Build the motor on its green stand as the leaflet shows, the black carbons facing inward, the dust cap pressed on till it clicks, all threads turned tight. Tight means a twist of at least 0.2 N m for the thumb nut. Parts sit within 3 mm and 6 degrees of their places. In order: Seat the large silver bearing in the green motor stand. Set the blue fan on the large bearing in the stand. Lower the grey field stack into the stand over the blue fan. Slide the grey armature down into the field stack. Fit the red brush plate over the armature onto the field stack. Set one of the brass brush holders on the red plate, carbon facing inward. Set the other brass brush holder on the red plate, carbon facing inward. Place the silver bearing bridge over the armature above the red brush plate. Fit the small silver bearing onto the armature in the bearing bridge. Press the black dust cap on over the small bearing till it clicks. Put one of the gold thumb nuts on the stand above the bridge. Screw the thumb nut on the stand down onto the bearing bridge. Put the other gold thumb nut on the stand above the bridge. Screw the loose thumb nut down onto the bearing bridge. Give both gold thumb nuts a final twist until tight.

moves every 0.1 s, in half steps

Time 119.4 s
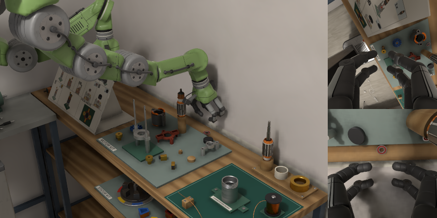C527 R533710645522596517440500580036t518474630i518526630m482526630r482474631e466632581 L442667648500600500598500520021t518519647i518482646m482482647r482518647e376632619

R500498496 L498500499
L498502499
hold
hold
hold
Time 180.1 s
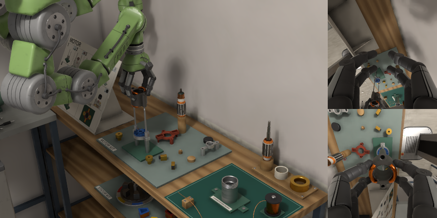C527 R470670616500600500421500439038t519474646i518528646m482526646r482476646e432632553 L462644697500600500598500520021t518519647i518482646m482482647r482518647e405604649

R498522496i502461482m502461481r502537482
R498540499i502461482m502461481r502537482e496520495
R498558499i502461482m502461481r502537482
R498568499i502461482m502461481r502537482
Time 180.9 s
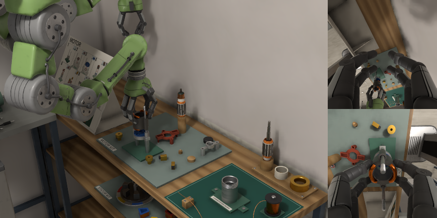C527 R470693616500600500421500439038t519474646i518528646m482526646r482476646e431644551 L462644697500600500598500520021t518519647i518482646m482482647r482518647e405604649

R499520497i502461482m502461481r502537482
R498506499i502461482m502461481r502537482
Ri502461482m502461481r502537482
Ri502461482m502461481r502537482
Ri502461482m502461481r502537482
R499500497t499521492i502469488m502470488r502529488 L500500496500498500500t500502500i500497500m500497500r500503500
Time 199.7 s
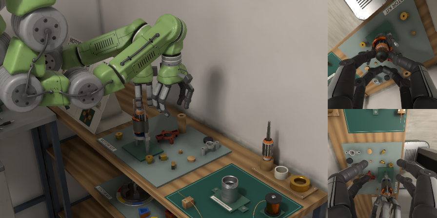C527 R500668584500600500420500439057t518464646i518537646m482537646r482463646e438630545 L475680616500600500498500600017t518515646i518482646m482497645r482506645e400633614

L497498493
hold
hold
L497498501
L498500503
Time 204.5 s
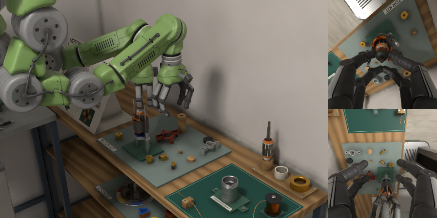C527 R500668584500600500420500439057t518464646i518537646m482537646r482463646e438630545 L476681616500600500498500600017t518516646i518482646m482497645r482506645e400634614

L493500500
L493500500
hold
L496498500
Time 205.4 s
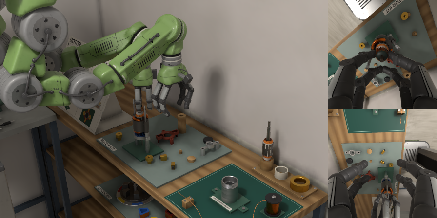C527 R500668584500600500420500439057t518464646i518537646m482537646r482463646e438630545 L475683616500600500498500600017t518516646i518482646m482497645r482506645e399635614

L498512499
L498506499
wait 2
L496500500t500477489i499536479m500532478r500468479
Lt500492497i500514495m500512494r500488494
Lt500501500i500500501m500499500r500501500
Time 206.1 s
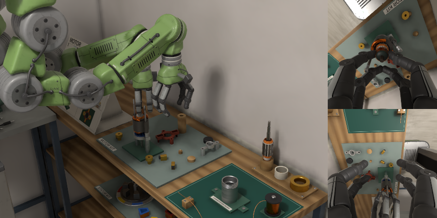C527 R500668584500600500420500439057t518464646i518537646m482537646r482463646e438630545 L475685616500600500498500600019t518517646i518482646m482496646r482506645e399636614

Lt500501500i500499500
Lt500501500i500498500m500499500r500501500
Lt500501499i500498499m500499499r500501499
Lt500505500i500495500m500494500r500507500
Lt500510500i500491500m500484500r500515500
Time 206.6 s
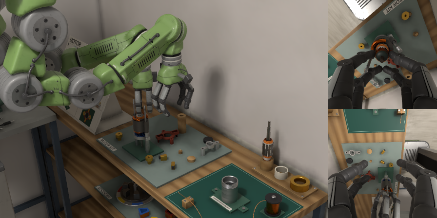C527 R500668584500600500420500439057t518464646i518537646m482537646r482463646e438630545 L475685616500600500498500600025t518520646i518478646m482493646r482510645e399636614

Lt500508500i500493500m500483501r500514501
Lt500503500i500497500r500510501
Lt500498500i500502500
Li500504500
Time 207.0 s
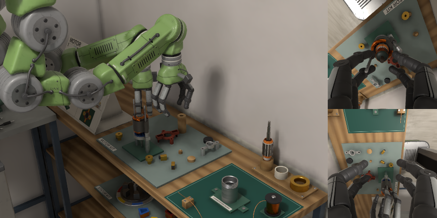C527 R500668584500600500420500439057t518464646i518537646m482537646r482463646e438630545 L475685616500600500498500600038t518526646i518472646m482477647r482523646e399636614

L497496501r500501500
L497480501m500499500r500501500
R496500502t500499500 L497460501
R495512513500490500500 L497434501
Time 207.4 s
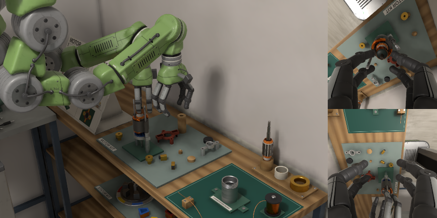C527 R500668584500600500420500439057t518464646i518537646m482537646r482463646e438630545 L475681616500600500498500600033t518525646i518476646m482476647r482524646e399634614

R493526528500476500500 L493416503
R490544548500460500500 L476414521e490448508
R489560566501448498500 L455428541500500500500e471454513
R486572578501438498500 L435460562e449480516
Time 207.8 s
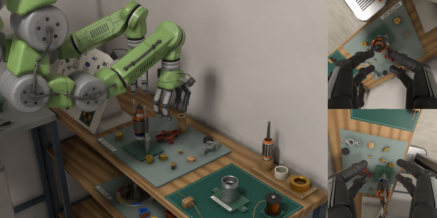C527 R499677593499600500439499421058t518463646i518537646m482537646r482463646e440635549 L471664620501600500498500600033t518525646i518476646m482475647r482524647e396625615

R483576583501432498500e508524518 L424494573e443510517
R482578585501430498500e502504515 L418514579e441524516
R484578586501430498500e501494517 L418516579e443524513
R487580585503430499500e506496522 L421518574e448520509
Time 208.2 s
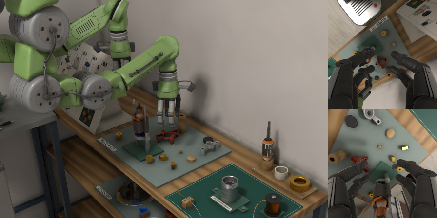C527 R496693611500600499484499401058t518463646i518537646m482537646r482463646e442636556 L455665636502600499498501600033t518525646i518476646m482475647r482524647e384628618

R488580583503432499500 L429516565
R488576579500434500500 L444512551
R488568572501440498500 L460510537
R490552557503452499500 L479506520
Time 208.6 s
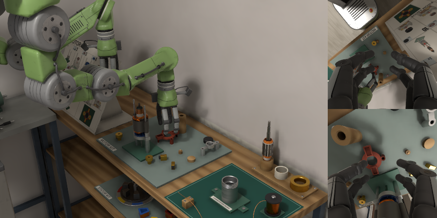C527 R493709627500600498530499405058t518463646i518537646m482537646r482463646e446637567 L443667647501600499498501600033t518525646i518476646m482475647r482524647e376630619

R493536540503466499500 L490502506
R495518520503482499500
hold
hold
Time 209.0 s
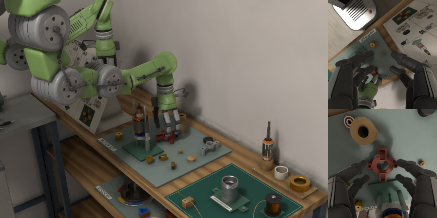C527 R492714633500600499545499410058t518463646i518537646m482537646r482463646e448637572 L442668648501600500498500600033t518525646i518476646m482475647r482524647e375630619

hold
hold
hold
R501500498 L501500498
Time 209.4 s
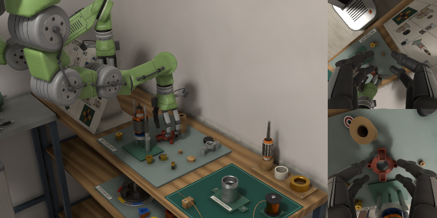C527 R493714633500600500544500410058t518463646i518537646m482537646r482463646e448637571 L442668648501600500498500600033t518525646i518476646m482475647r482524647e375630619

hold
R501498498
L498498499
hold
hold
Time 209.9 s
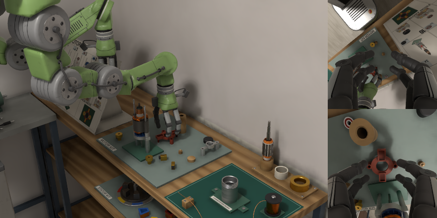C527 R493714633500600500544500410058t518463646i518537646m482537646r482463646e448637571 L443668648501600500498500600033t518525646i518476646m482475647r482524647e375630619

R497514498
R497528498
R498532496
R499524497
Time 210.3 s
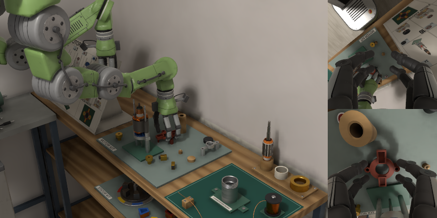C527 R493720632500600500544500410058t518463646i518537646m482537646r482463646e448638572 L443668648501600500498500600033t518525646i518476646m482475647r482524647e375630619

R498514499
R498504499
hold
Rt500502500i500497500m500497500r500503500
Rt500504500i500495500m500495500r500505500
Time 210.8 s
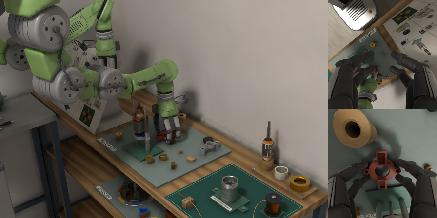C527 R493721632500600500544500410056t518464646i518536646m482536646r482464646e448639572 L443668648501600500498500600033t518525646i518476646m482475647r482524647e375630619

hold
Rt500504500i500495500m500495500r500505500
Rt500504500i500495500m500495500r500505500
Rt500504500i500495500m500495500r500505500
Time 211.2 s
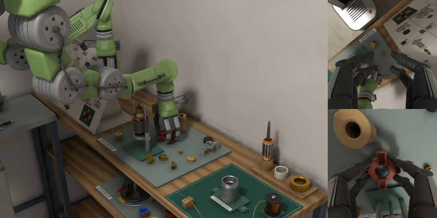C527 R493721632500600500544500410045t518469646i518530646m482530646r482469646e448639572 L443668648501600500498500600033t518525646i518476646m482475647r482524647e375630619

Rt500504500i500495500m500495500r500505500
Rt500504500i500495500m500495500r500505500
Rt500501500i500498499m500498499r500502499
Rt500505499i500491498m500491498r500509498
Rt500509498i500485496m500485496r500515496
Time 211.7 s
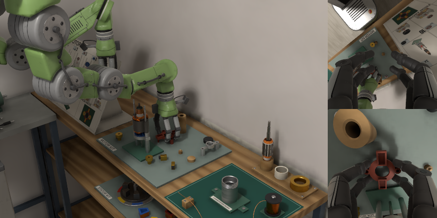C527 R493721632500600500544500410040t518471646i518527646m482527646r482472646e448639572 L443668648501600500498500600033t518525646i518476646m482475647r482524647e375630619

Rt500511497i500483495m500483495r500517495
hold
Rm500485496
Ri500485496
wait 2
R498476499
R498452499
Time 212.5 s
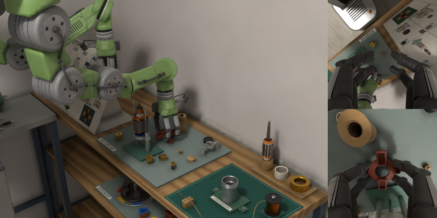C527 R493718632500600500544500410039t518472646i518527646m482526646r482472646e448639572 L443668648501600500498500600033t518525646i518476646m482475647r482524647e375630619

R500420500
R498402496
R499384497
R496378495500498500500
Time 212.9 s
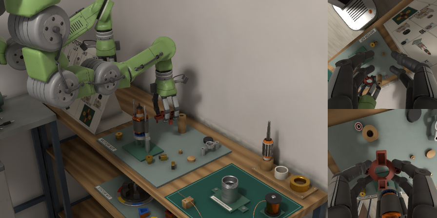C527 R493697632501600501545500410039t518472646i518527646m482526646r482472646e446633570 L443668648501600500498500600033t518525646i518476646m482475647r482524647e375630619

R480380486500496500500
R464388471499492502500
R443404455497486501500
R426418444497482501500e456488453
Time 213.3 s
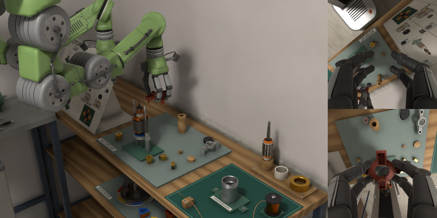C527 R484675626501600501551500414039t518472646i518527646m482526646r482472646e441626564 L443668648500600500498500600033t518525646i518476646m482475647r482524647e375630619

R419434440497482501500e453504449
R424448443498482503500e460510453 Le502500501
R447486459498488503500e473520468 Le502496501
R471520478496494502500e487530483 Le500496500
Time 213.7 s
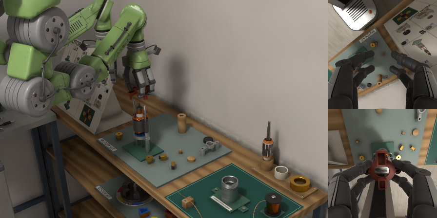C527 R471668616501600501559501420039t518472646i518527646m482526646r482472646e432628554 L442668648501600500498500600033t518525646i518476646m482475647r482524647e375630619

R489526491
R497512498499498502500
hold
hold
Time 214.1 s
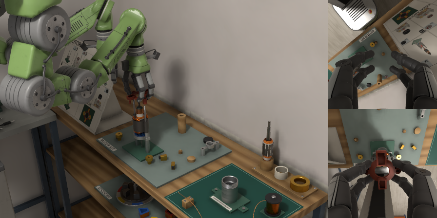C527 R471671616500600500560500420039t518472646i518527646m482526646r482472646e432631553 L443668648500600500498500600033t518525646i518476646m482475647r482524647e375630619

hold
hold
hold
R498500499
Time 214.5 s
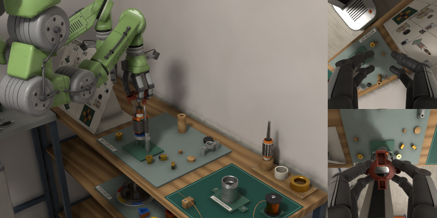C527 R470671615500600500560500420039t518472646i518527646m482526646r482472646e432631553 L443668648501600500498500600033t518525646i518476646m482475647r482524647e375630619

hold
hold
hold
R497506498
R497514498
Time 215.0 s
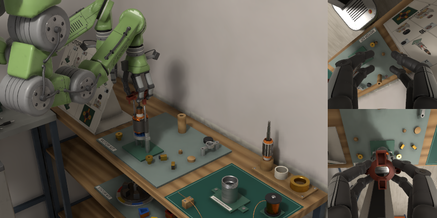C527 R470671615500600500560500420039t518472646i518527646m482526646r482472646e432632553 L443668648501600500498500600033t518525646i518476646m482475647r482524647e375630619

R497516498
R498516499
R498530499
R498544499
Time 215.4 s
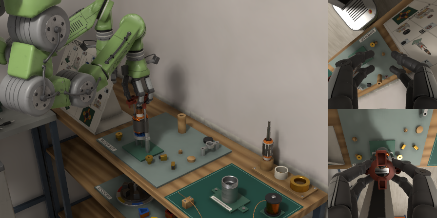C527 R470676615500600500560500420039t518472646i518527646m482526646r482472646e431635552 L443668648501600500498500600033t518525646i518476646m482475647r482524647e375630619

R498552499
R498550499
R497538498
R498524499
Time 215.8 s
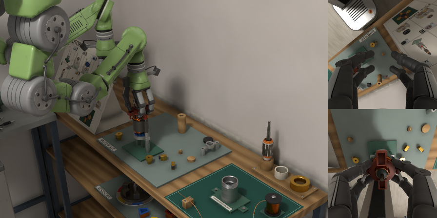C527 R470686615500600500560500420039t518472646i518527646m482526646r482472646e431640551 L443668648501600500498500600033t518525646i518476646m482475647r482524647e375630619

R498512499
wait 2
Rt500508498i501488497m501489497r501512497
Rt500503499i500496499m500496499r500504499
Rt500499500i500501500m500501500r500499500
Rt500499500i500501500m500501500r500499500
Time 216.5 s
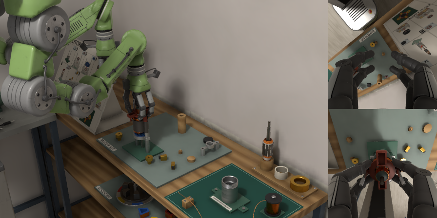C527 R470688616500600500560500420042t519470646i518528646m482528646r482471646e431641551 L443668648501600500498500600033t518525646i518476646m482475647r482524647e375630619

Rt500498500i500501500m500502500r500498500
Rt500498500i500502500m500502500r500498500
Rt500494500i500507500m500507500r500494500
Ri500508500m500507500
Ri500505500
hold
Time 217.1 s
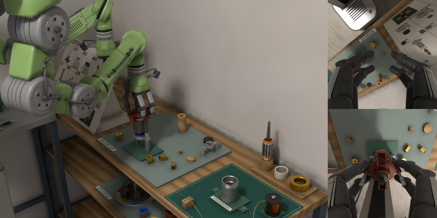C527 R470688616500600500560500420055t519464646i518536646m482535646r482465646e431641551 L443668648501600500498500600033t518525646i518476646m482475647r482524647e375630619

hold
hold
R499496497t500500501
R499478497
R498454499
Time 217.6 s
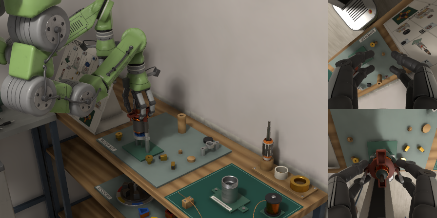C527 R470685615500600501560501420056t519464647i518536646m482536646r482465646e431641551 L443668648501600500498500600033t518525646i518476646m482475647r482524647e375630619

R499426497498502499500
R501410494498508499500t500503500i500498501m500498501r500502501
R513420487498532503500t500509500i500492501m500492501r500508501
R522444478496556507500t500512499i500488500m500488500r500512500
